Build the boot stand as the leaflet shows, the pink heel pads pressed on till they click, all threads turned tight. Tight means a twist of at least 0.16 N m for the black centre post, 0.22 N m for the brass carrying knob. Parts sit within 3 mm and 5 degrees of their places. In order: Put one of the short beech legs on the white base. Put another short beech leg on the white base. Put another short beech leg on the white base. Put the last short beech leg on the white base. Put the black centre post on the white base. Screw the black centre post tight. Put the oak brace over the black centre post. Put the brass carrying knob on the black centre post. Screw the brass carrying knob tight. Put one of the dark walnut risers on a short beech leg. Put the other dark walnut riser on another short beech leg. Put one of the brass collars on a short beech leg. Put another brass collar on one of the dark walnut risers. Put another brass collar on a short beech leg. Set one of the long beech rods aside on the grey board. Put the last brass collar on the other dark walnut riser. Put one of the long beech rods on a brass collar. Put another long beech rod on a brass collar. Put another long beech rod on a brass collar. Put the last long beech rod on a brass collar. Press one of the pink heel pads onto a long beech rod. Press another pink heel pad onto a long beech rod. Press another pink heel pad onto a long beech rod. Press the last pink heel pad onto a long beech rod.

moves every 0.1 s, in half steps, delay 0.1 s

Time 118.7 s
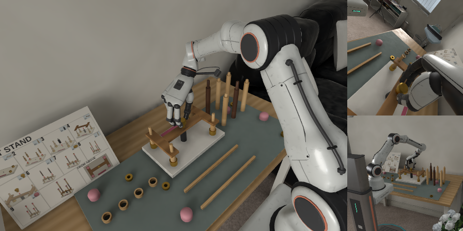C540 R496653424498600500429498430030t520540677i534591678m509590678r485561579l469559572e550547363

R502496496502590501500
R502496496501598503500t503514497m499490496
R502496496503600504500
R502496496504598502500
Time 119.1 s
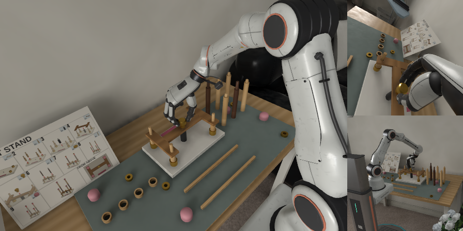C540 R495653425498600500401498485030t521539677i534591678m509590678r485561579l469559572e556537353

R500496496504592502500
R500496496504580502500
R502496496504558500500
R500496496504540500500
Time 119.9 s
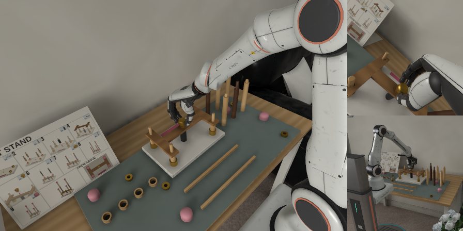C540 R496653425499600502429498570030t522540677i534591678m508590678r485561579l469559572e559525330

R500498496502526501500
R502498496500516500500
R502498496501514498500
R502498496501514498500
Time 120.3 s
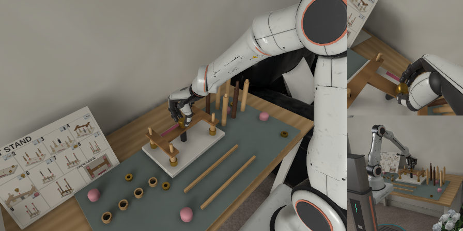C540 R496653424499600503441498581030t522540677i534591678m508590678r485561579l469559572e559525328

R502498496500512500500
R502498496500512500500
R502498496500512500500
R502498496500514500500
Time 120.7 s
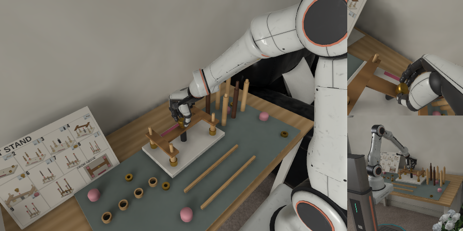C540 R495653424499600503449497586030t521540677i534591678m508590678r485561579l469559572e558524327

R502498496500514500500i498494498
R500498496501514498500
R499498497501512498500
R502498496500512500500
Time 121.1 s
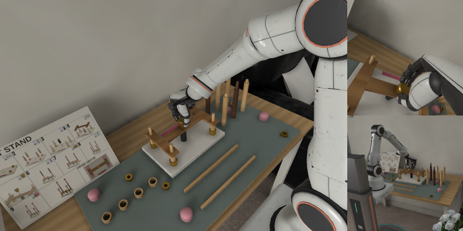C540 R495653424500600503457497590030t521540677i533591678m508590678r485561579l469559572e557524326

R502496496500514500500
R501496498500514500500
R499498497500514500500
R499496497501514498500
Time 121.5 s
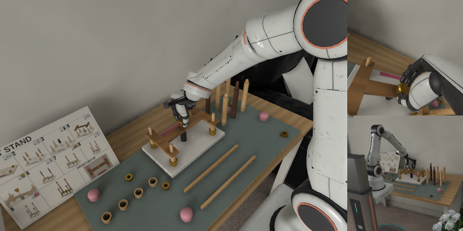C540 R495653424499600502467498594030t521540677i533592678m508590678r485561579l469559572e557524326

R501498498501528498500
R501498498500546500500
R499496497500558500500
R499496497501566498500t500513496m500490495
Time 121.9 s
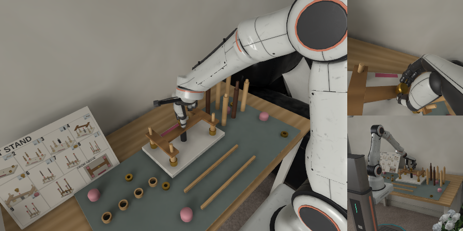C540 R495653424500600502497498600030t522540677i533592678m508590678r485561579l469559572e553525327

R500498500501578498500
R500498500501588498500
R500496500499592497500
R500496500498596499500
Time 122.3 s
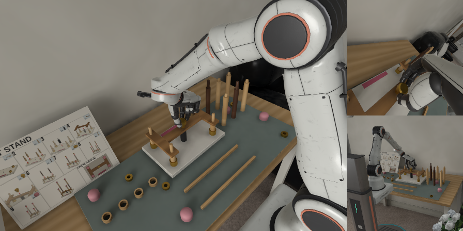C540 R495654424501600502558498582030t521539676i533591678m509590677r485561579l469559572e541531333

R501496498498600499500
R501496498498604499500
R500496500496608498500
R500496500496608498500
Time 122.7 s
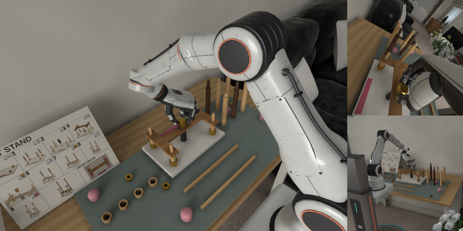C540 R495654424501600501596499527030t521539676i533591678m509590677r485561579l469559572e531540343

R501496498497606501500
R503496499499606502500
R503498499497606501500
R503498499496606503500
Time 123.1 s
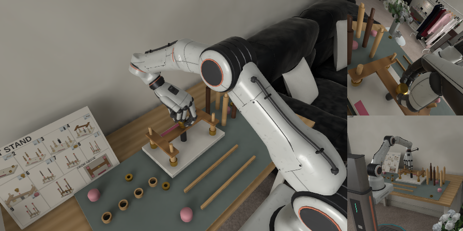C540 R496654424501600499580498440030t521539676i533591678m509589677r485561579l469559572e526560362

R503496499498584504500
R501496498498558504500
R501496498499532502500
R501496498499512502500
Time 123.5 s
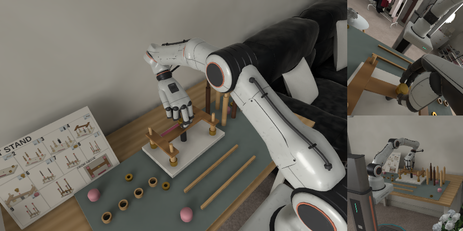C540 R496654424500600498544498410030t520539676i533591677m509590677r485561579l469559572e531564368

hold
hold
R501496498499498502500t501509498i500497499m500494498
R501498498499494502500t500502500i500499500m500499500
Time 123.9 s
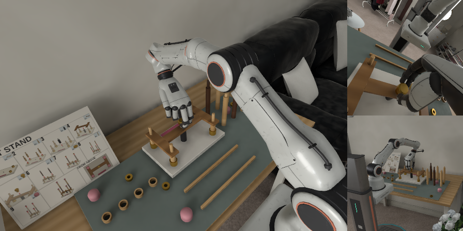C540 R496654424499600498543498410030t521539676i533591678m509590677r485561579l469559572e531564368

R501498498500486500500t500499500i500501500m500501500
R501498498500474500500t499499500i500501500m500501500
R501498498500452500500t499498500i500502500m500502500
R501498498503430499500t500498500i500502500m500502500
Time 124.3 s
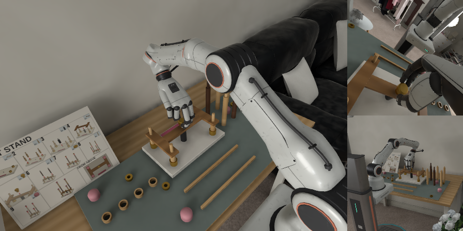C540 R496654424499600497557498418034t521537677i534592678m509591678r485561579l469559572e530564367

R501498498504412502500t500496500i500505500m500507500r500499502l500499502
R502498496504402505500t501497500i500505500m500507500r501495505l501496504
R504496497504398505500m500505500r500497508l500499506
R503496499503396506500i500502500r500499505l501499504
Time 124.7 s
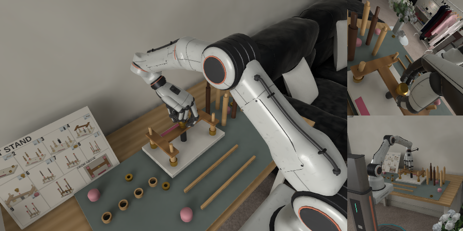C540 R495654424497600498598503482044t521534677i534598678m509599678r486557585l469556576e528550354

R503496499502398508500r500500504l500501505
R501496498501398507500r500500503
R503496499501398507500r500500503l501500502
R502496501499398506500r500500503l501500502
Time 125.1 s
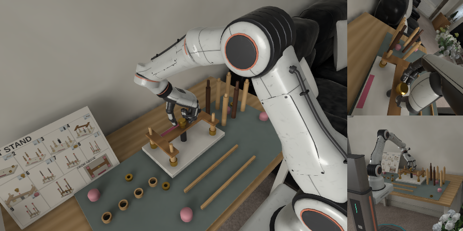C540 R495654424493600493582509557044t521533677i534599678m509599678r486557590l469557581e537535340

R502496501496398507500r500500503
R500496500496400507500r500500503l500500502
R500496500497416505500l500499501
R502496501498434504500l500499501
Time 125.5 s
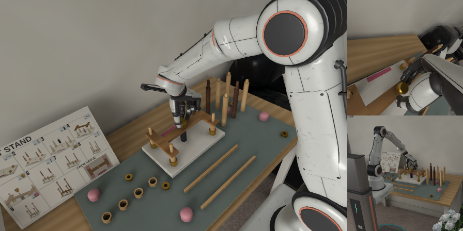C540 R495654424498599486523514596045t521533677i534599678m509599678r486557593l469557583e548528332

R502498501496442503500r500500501l501499501
R500498500496446503500
R500498500496452503500
R500498500498456504500
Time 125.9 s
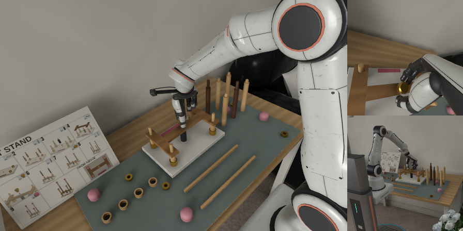C540 R495654424505598483481518597045t521533677i534599678m509599678r486557594l470556584e552527332

R500496500498456504500
R502496501496456503500
R499496502497456501500
R498498499497456501500
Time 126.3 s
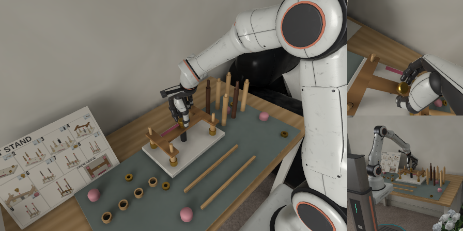C540 R495653424510598484454519587045t521533677i534599678m509599678r486557594l470556584e554527333

R500500500496456500500
R500500500496454500500
R499498497497452501500
R499498497497448501500
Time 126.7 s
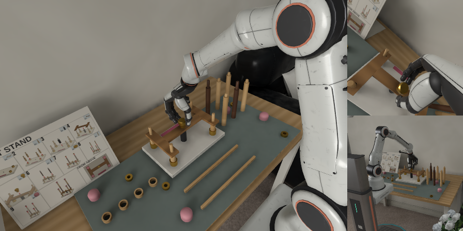C540 R495654424517598487427522565045t521533677i534599678m509599678r486557594l470556584e554529337

R499498497497444501500
R501498498499440502500
R502498496499432502500
R500498496497424501500
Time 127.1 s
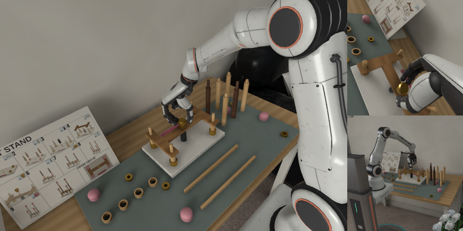C540 R495653424522597498404522519045t521533677i534599678m509599678r486557594l470556584e553532343

R500500496497420501500
R503500495497414501500
R505500496497408501500
R505500496496404500500
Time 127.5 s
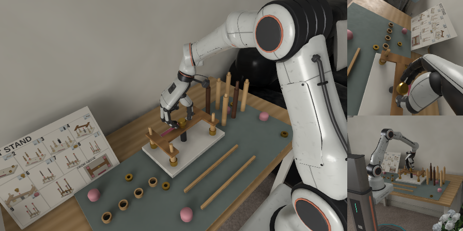C540 R495654424519597513413523456045t521533677i534599678m509599678r486557594l470556584e549537351

R505500496496408498500
R502500496496430498500
R501500498496458498500
R503500499499482497500
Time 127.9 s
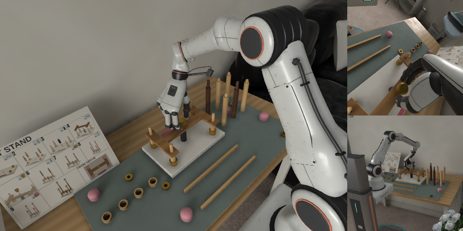C540 R495654424510597520448522417045t521533677i534599678m509599678r486557594l470556584e545543356

R503500499499496497500
hold
hold
R501498498500502500500t500504500i500497500m500497500
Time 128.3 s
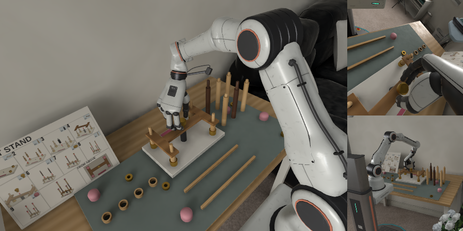C540 R495654424511597520450523416045t521533677i534599678m509599678r486557594l470556584e544543357

R501498498500504500500t500505500i500496500m500496500
Ri500496500m500496500
R500498500500502500500t500504500i500496500m500496500
R500498500500502500500t500499500i500496500m500496500
